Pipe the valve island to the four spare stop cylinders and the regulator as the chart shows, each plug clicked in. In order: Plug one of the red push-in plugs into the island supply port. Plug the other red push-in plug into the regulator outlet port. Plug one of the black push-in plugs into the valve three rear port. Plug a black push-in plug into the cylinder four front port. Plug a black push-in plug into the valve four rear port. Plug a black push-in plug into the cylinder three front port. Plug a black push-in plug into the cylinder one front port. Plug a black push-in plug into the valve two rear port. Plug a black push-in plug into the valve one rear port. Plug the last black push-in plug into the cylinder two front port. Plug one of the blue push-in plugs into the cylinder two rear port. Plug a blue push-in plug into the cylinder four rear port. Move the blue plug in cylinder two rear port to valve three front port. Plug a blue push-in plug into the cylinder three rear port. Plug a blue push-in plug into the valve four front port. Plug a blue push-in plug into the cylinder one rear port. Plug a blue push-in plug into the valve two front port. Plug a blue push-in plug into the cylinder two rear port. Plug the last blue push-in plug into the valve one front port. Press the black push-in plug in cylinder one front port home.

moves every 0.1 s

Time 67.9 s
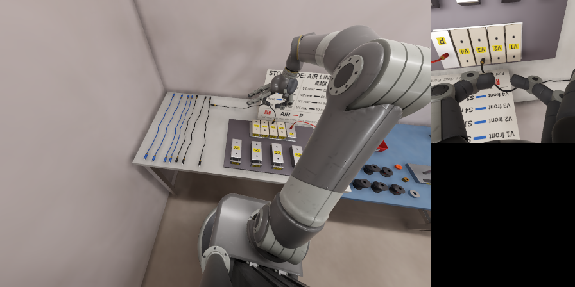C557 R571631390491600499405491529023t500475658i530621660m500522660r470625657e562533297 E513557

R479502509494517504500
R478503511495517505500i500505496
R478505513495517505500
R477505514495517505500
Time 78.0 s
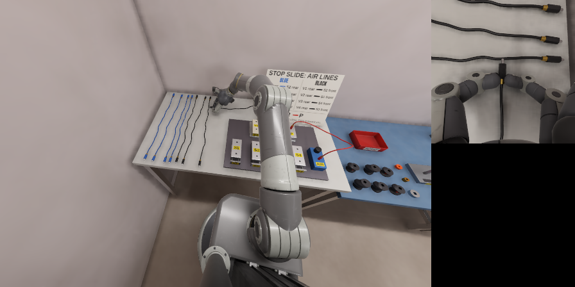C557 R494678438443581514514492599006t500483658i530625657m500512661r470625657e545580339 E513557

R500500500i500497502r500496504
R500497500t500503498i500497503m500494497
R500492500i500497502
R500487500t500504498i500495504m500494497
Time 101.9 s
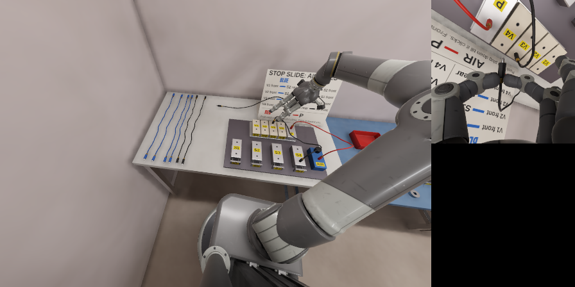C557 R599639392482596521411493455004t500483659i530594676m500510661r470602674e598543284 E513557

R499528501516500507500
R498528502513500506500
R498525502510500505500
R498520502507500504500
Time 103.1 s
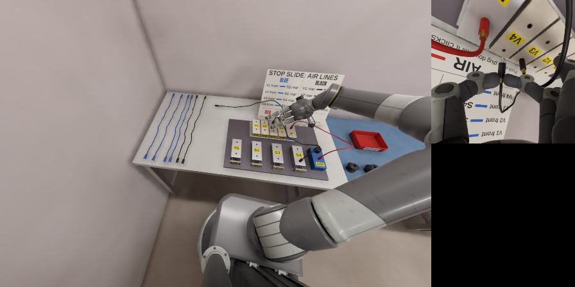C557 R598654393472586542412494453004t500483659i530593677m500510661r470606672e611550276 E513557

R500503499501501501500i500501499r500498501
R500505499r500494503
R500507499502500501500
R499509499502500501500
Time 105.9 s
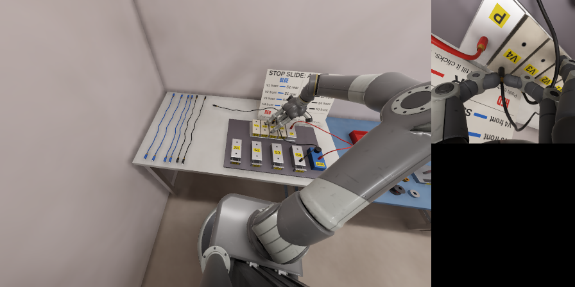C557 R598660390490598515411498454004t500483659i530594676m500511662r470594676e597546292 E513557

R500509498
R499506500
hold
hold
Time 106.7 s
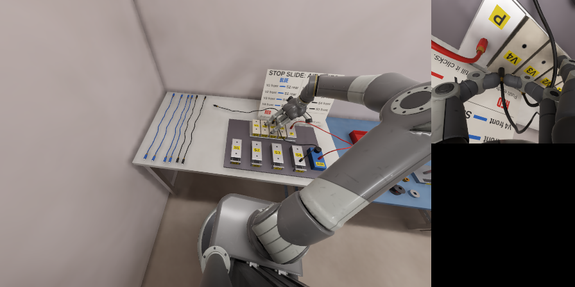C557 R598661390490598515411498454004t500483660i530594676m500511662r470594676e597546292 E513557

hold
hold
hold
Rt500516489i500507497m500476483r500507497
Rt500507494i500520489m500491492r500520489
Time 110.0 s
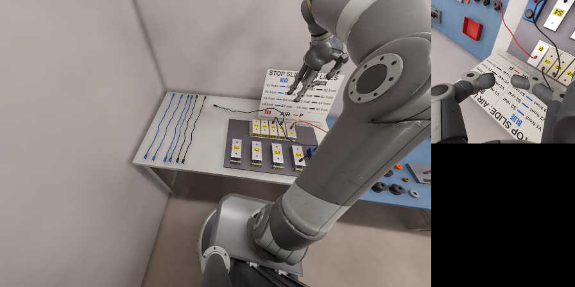C557 R609588381552585493415550481023t500476657i530622659m500522660r470622659e561528286 E513557

R480493486496518506500
R479495487496518506500e503508516
R478501491496519506500
R477505493496519506500
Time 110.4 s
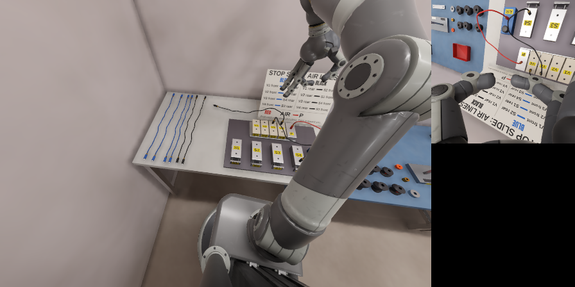C557 R599586375540589477409541503023t500476657i530622659m500522660r470622659e561530292 E513557

R474509496497519506500
R472512498497519506500
R472517501497518506500
R471520503497518506500
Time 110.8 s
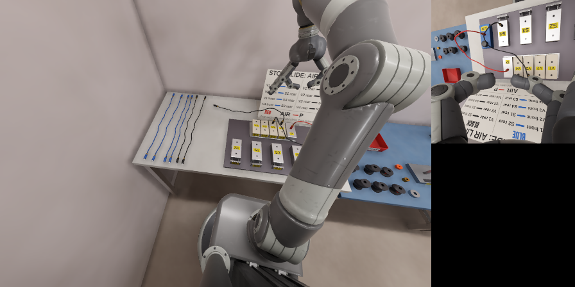C557 R586592374524591465410534527023t500476657i530622659m500522660r470622659e561534299 E513557

R469522505498518506500
R468525507499518506500
R467529509499518506500
R467531510499518506500
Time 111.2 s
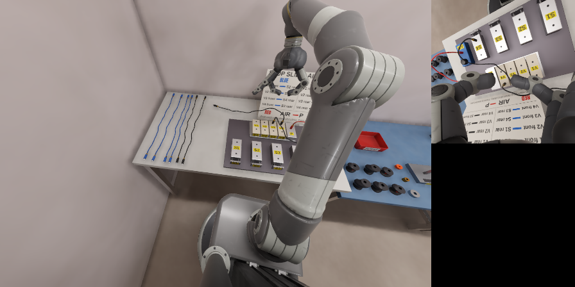C557 R571604377506591459418528550023t500476657i530622659m500522660r470622659e562539307 E513557

R467531512500518507500
R467530514500518507500
R469530515501518506500
R470529517502518506500
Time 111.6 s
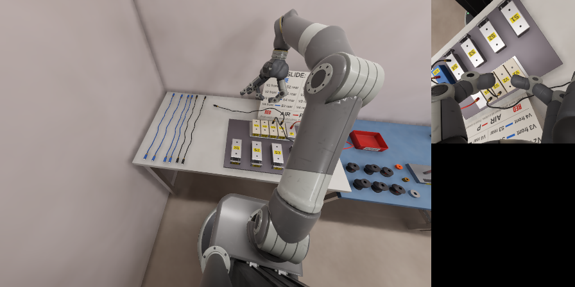C557 R557617383487590459433522571023t500476657i530622659m500522660r470622659e563545313 E513557

R471527518502518506500e509510508
R472526519502518506500
R474524521503518506500
R474523522504518506500
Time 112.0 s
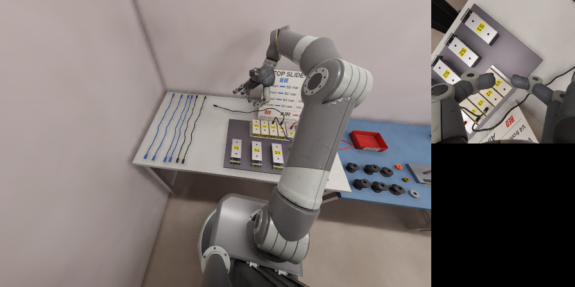C557 R544628392470589467453516587023t500476657i530622659m500522660r470622659e566550317 E513557

R476522522504519506500
R477521524505519505500
R478519525505519505500
R478518526505518505500
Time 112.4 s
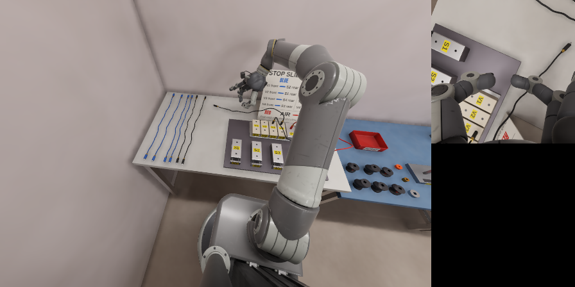C557 R533637403456588481478510597023t500476657i530622659m500522660r470622659e566553320 E513557

R481518528505519504500
R482517528506519503500
R481516528506519503500
R481516529506519503500
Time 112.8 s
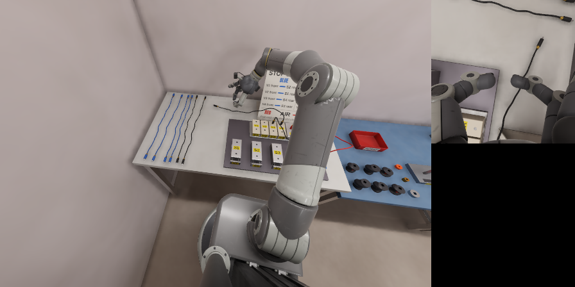C557 R524645416449586499505504600023t500476657i530622659m500522660r470622659e565555322 E513557

R481517530506518503500
R480518530507518503500
R479521530507519502500
R479523529506519501500
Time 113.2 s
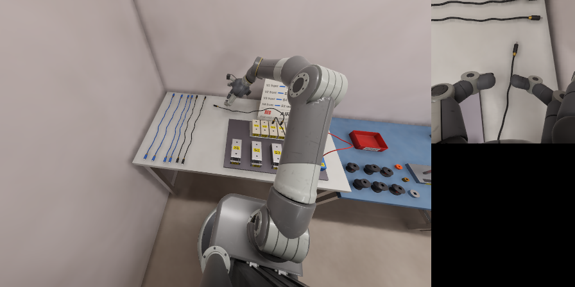C557 R514654429449584519532498595023t500476657i530622659m500522660r470622659e562557325 E513557

R481525527506517501500
R482525523505513501500
R487521516504508500500
R492517509503505500500
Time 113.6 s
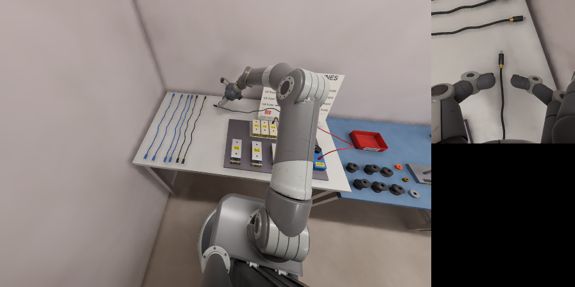C557 R508664437452582531547494588023t500476657i530622659m500522660r470622659e557562329 E513557

R496510504
hold
hold
hold
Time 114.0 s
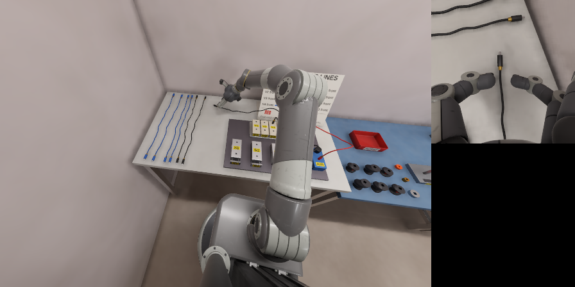C557 R507666438452582533548493587023t500476657i530622659m500522660r470622659e556563330 E513557

hold
R496504503500499500500
R491510505501497500500
R488517507501496499500
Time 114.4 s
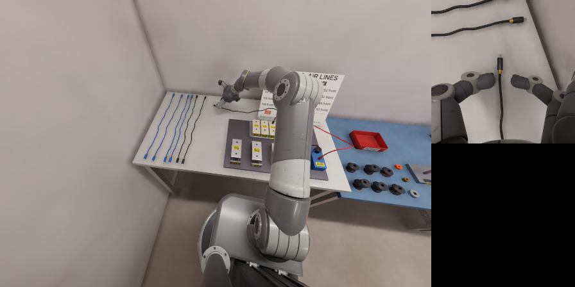C557 R504669439451581532545492589023t500476657i530622660m500522660r470622659e556565331 E513557

R487521507500497499500
R490520507500498500500i500504496
R494519506500498500500
R499514505499498500500i500507494
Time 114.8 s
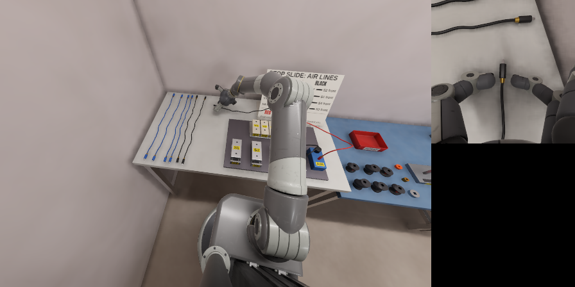C557 R500676441451581533543490590023t500475657i530618663m500522660r470622659e554571335 E513557

R500510504t500505500i500507493m500496500r500503497
Ri500507494m500495500
hold
Rt500503500m500495500r500503497
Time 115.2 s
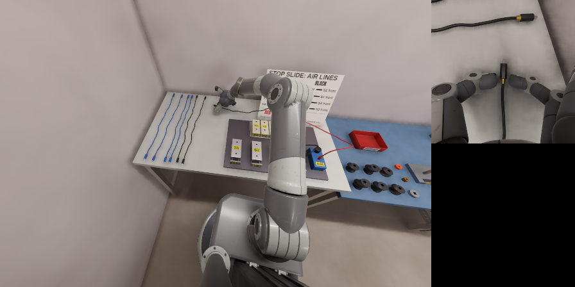C557 R500677441451581533543489590015t500480657i530619662m500518660r470622660e554572336 E513557

R501503504t500503500m500495500
hold
Rt500503500m500495500
Rt500504500m500495500
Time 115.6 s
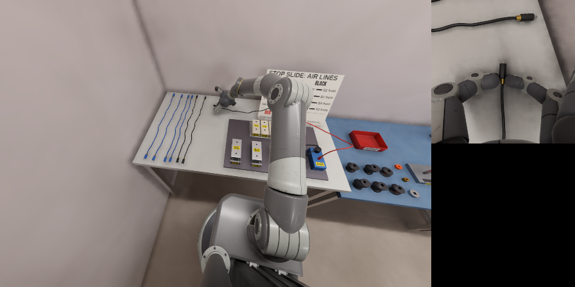C557 R500678441451581534543488589007t500482658i530619662m500513660r470621660e554572336 E513557

Rm500495500
Rt500499500m500499500
Rt500505496i500504496m500490493r500502498
Rt500512492i500501499m500480486r500498501
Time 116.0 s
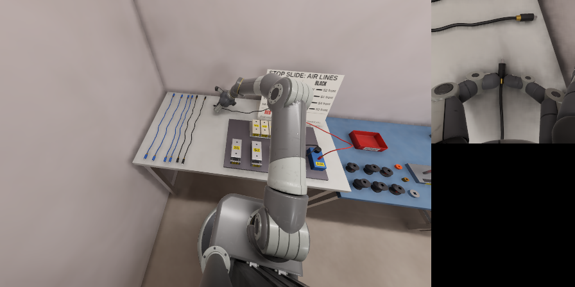C557 R500678441452581534543488589005t500483658i530618662m500511660r470620661e554572336 E513557

R501502504t500517489i500496503m500473481r500495504
R501498503i500492506m500474481r500493505
R500494502t500519488i500492505m500473481r500493505
R499489501i500492505r500494504
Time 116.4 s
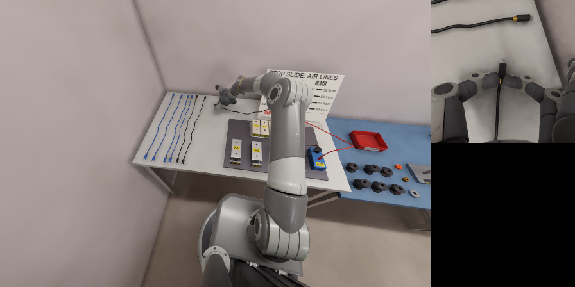C557 R501676442451581532543490590005t500482659i530609669m500510659r470610669e554572335 E513557

R499485499t500520487i500492505r500497502
R500484499t500519487i500492505m500476484
R500486500t500515489i500492505m500480488r500501499
R500492500t500512492i500492504m500485492r500500499
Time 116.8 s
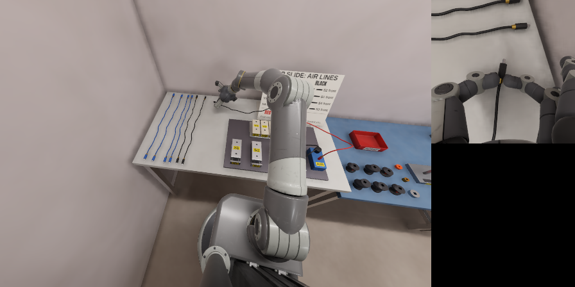C557 R500670442451581531542492590004t500482659i530600674m500510660r470603673e553569334 E513557

Rt500511493i500496502m500488494r500502499
Rr500505497
Ri500499500
hold
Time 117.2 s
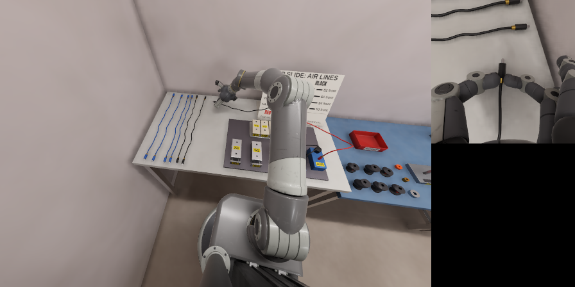C557 R500669442451582530542492590005t500483659i530596676m500511661r470605672e553569334 E513557

hold
Ri500498500m500486492r500502499
hold
R500499500
R499493498
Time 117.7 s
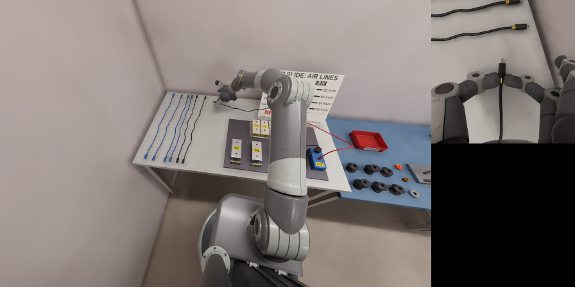C557 R500669442451582530542492590005t500483659i530594676m500511661r470607671e553569334 E513557

R498484494500501499500
R496473486500502497500
R493465479499503496500t500511493m500485491
R492461472499504495500
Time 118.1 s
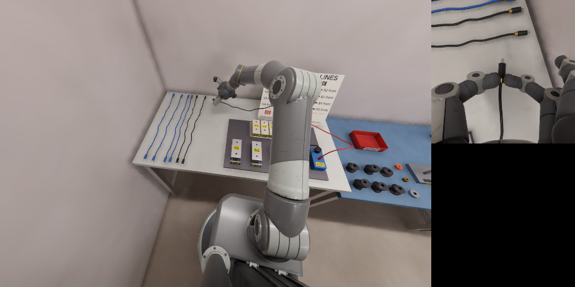C557 R499659436454583532545491589005t500483659i530594676m500511661r470607671e550558327 E513557

R493461467499504494500t500512492i500501500m500482489
R501464463499503495500t500514490m500480486
R511467461499503496500t500516489m500477484
R520471461t500517488m500475482
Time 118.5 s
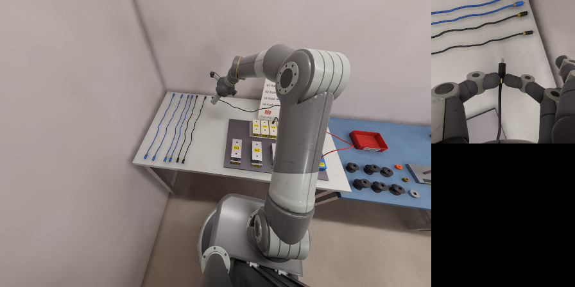C557 R499643421462586534549487586005t500483659i530595676m500511661r470607671e546540310 E513557

R524474461499501499500t500519487m500472480
R527477461499501500500
R530478462
R531479462499500501500t500519486
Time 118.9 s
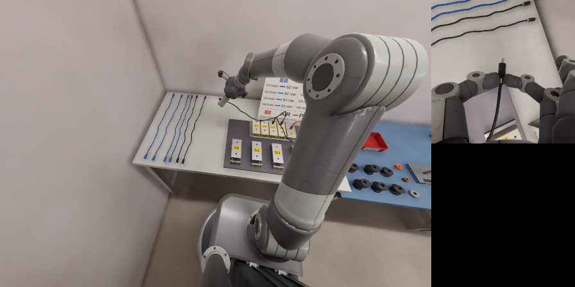C557 R511632404463586535551487585004t500483659i530595676m500511661r470607671e549529292 E513557

R532480463499500501500
R533481463500500502500
R534482463500500502500
R534482463500500502500
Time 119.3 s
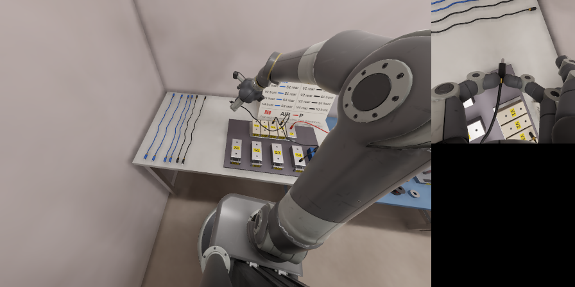C557 R525624388461585537552487585004t500483659i530595676m500511661r470607671e550522273 E513557

R535482464500500502500
R535483464500500502500
R536484464499500502500
R536484464499500502500
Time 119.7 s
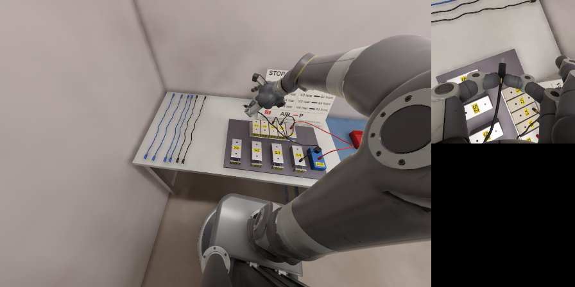C557 R540616372459583538553487584004t500483659i530595676m500511661r470607671e546519258 E513557

R536485464500499502500
R536485464500499502500
R536486464
R536488464498499501500
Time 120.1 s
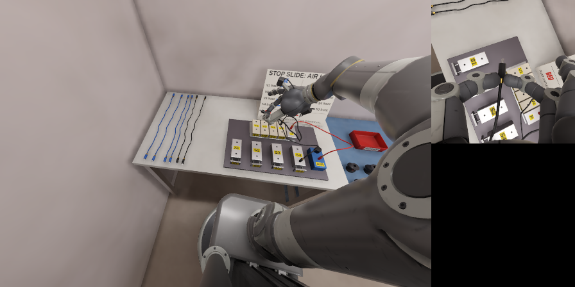C557 R556609356457582539553488584004t500483659i530595676m500511661r470607671e541519247 E513557

R537489463498498501500
R538491463498497500500
R538495464497497498500
R535504466495496495500
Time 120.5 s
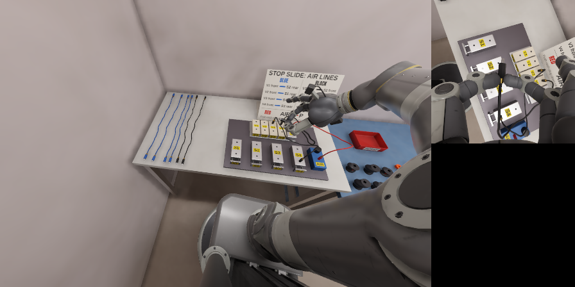C557 R572605340457583536550489586004t500483659i530595676m500511661r470607671e540519244 E513557

R530514471493494492500
R519525482491492489500
R509532493490492486500
R502532498491494484500
